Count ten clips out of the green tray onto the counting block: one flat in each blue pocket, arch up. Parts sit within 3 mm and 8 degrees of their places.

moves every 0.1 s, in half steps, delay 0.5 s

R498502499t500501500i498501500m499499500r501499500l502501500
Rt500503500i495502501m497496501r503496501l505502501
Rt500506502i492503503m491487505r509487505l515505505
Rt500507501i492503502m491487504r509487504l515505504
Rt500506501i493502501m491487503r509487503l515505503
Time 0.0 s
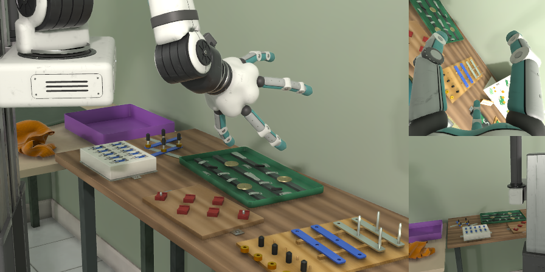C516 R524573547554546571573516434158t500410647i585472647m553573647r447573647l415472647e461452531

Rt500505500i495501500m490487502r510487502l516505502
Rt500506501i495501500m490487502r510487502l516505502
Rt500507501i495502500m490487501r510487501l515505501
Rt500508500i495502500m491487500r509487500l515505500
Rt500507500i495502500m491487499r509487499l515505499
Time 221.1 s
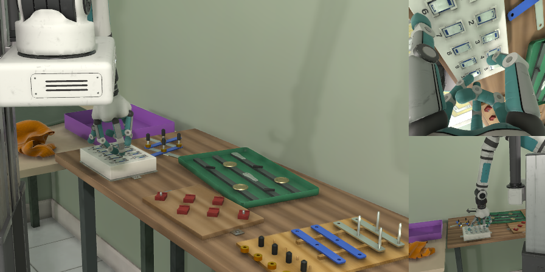C516 R442637680518598507578491438089t500388635i542486647m488484594r485520647l486496647e430481639

R522472487510490484500t500491500i511496500m515521500r493510500l485495499
R522478487512490485500t500490500i511496500m512516500r493510500l488496500
R524482487511492487500t500489500i511497500m508511499r493509499l489497500
R524486486512494490500t500491500i511497500m507509499r494509499l490497500
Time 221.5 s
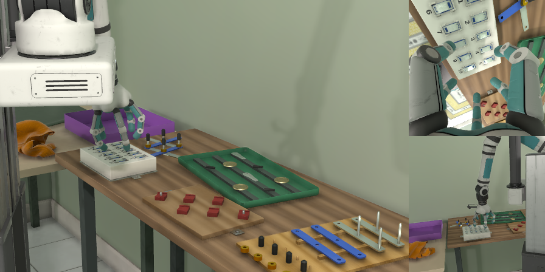C516 R445627678523596513580489441111t500429647i564479647m531543647r461554647l439480647e430472633

R524488486513494494500t500495501i507498500r496506500
R524488486514494497500t500496500l497499500
R526486486515496499500t500498500m501501500
R529486485516498502500
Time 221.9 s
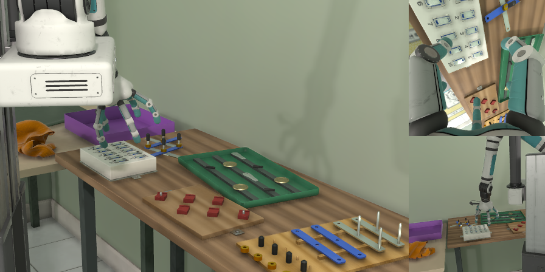C516 R449621676532592522582485445149t500417647i579474647m548567647r451567647l421474647e429468629

R529488485516498504500
R529486485516500508500
R529484485517502511500
R529482485518504515500
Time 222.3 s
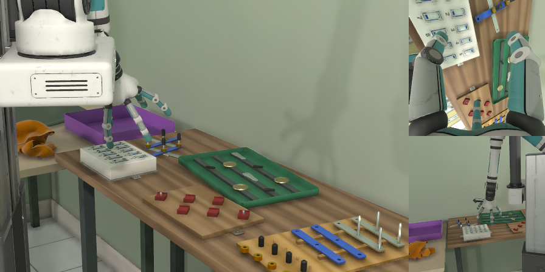C516 R455618674534589532584488447158t500410647i586472647m553573646r447573647l414472647e432465626

R531478486517506517500
R528480487515506516500
R521484489512504513500
R514490492507502509500
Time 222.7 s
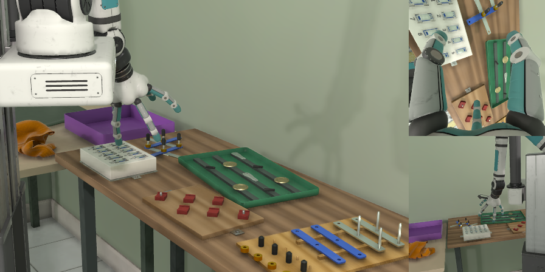C516 R461614672529586542584499446158t500410647i586472647m553573646r447573647l414472647e439462623

R507496494505502504500
R503498497
R501500498
hold
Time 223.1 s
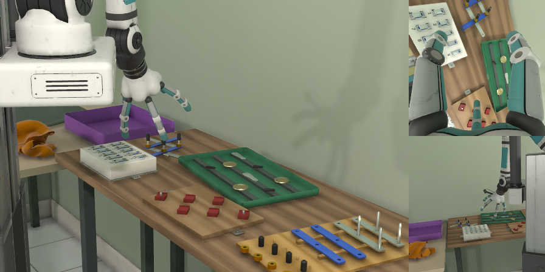C516 R466610669521583551581514443158t500410647i586472647m553573646r447573647l414472647e446459617

hold
hold
hold
hold
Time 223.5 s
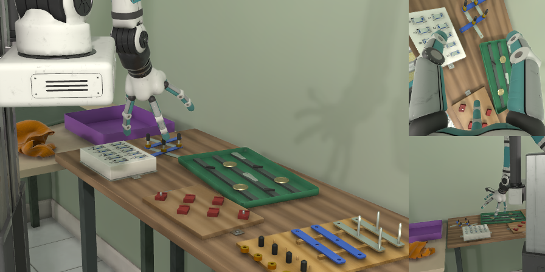C516 R467609669520583552580517443158t500410647i586472647m553573646r447573647l414472647e448458616

hold
hold
hold
hold
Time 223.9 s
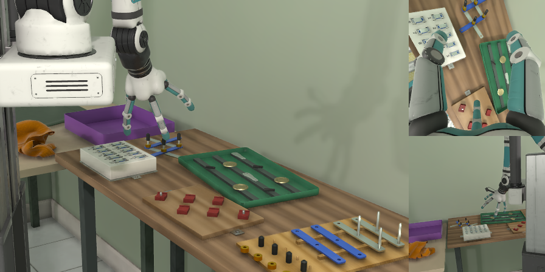C516 R467609669520583552580517443158t500410647i586472647m553573646r447573647l414472647e448458616

hold
hold
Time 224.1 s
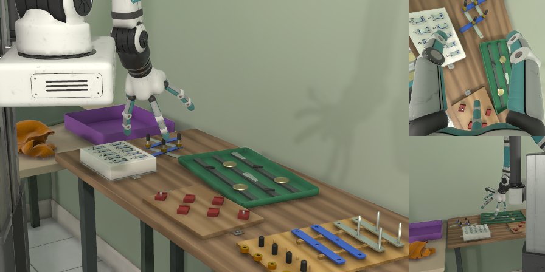C516 R467609669520583552580517443158t500410647i586472647m553573646r447573647l414472647e448458616

hold
hold
hold
hold
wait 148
done
